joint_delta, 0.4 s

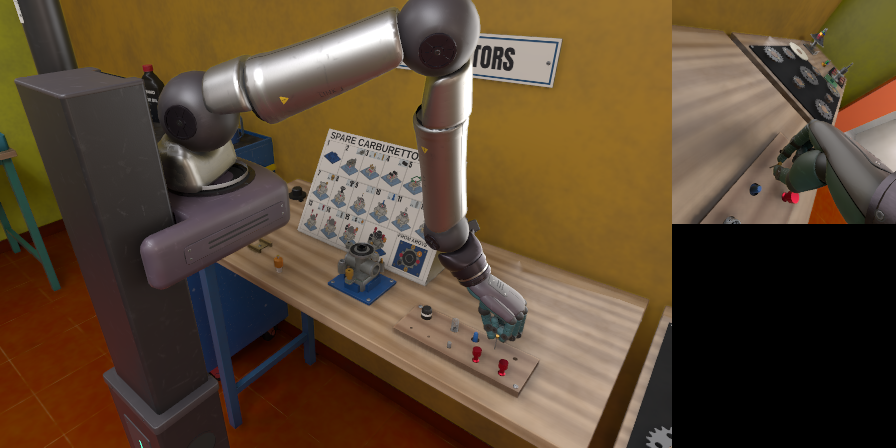R joints 64 71 19 101 42 -39 -32, 369 -388 52, 0 0 -100, 25 -97 0, 0, tips 15 37 124, 16 56 126, 6 43 74, -10 40 66, -21 39 59. Torso joints 912. Base. Camera -316 -592 657, 66 58 -48, 65 -76 -2

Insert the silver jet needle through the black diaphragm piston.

R499486500508509504496501t500502499i501497499m499500500r500500500l500500500
